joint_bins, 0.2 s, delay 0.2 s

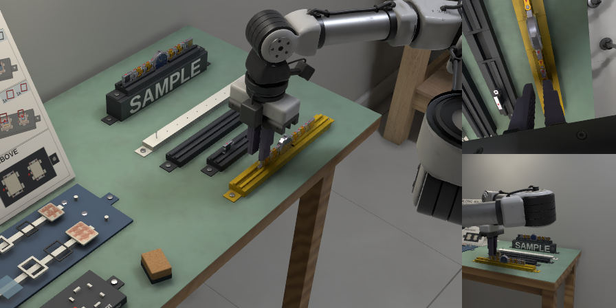R joints 87 96 -81 132 100 -93 -30, 570 -122 868, 0 -1 -100, -97 24 0, 12. Torso joints 547. Camera 227 855 1688, 29 -72 -63, -90 -42 7

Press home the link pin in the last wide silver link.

128 128 128 128 128 128 128 28 128
